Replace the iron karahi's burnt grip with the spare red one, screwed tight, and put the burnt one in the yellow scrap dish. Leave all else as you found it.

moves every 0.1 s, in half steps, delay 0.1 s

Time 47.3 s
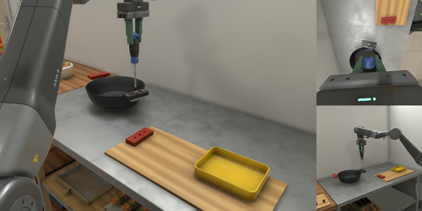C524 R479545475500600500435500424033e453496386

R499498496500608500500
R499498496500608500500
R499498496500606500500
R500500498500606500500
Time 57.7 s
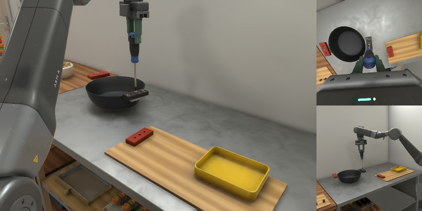C524 R480544475500600500561500421033e453497387

R501498496502606500500
R499498496502606500500
R499498496500606500500
R499498496500606500500
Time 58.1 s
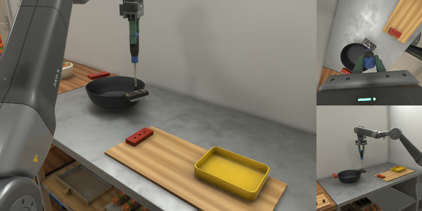C524 R480544475500600500488500401033e453496386

R499498496500606500500
R499498496500606500500
R499498496500608500500
R500498498500608500500
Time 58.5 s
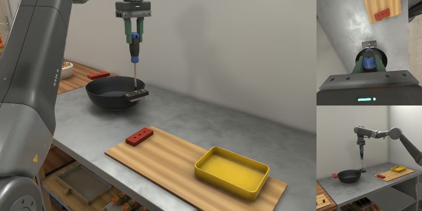C524 R480544475500600500416500446033e453496386

R500498498500606500500
R500500498500606500500
R499498496500606500500
R499498496500606500500
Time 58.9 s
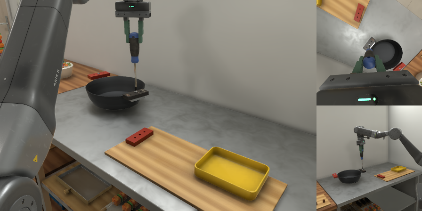C524 R479544475500600500402500522033e453496386

R500498498500606500500
R500498498502608500500
R500498498502608500500
R500498498500606500500
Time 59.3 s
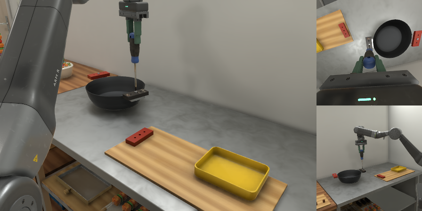C524 R479544475500600500447500585033e453496386

R500498498500606500500
R500498500500606500500
R500498498502600500500
R502506498500564500500
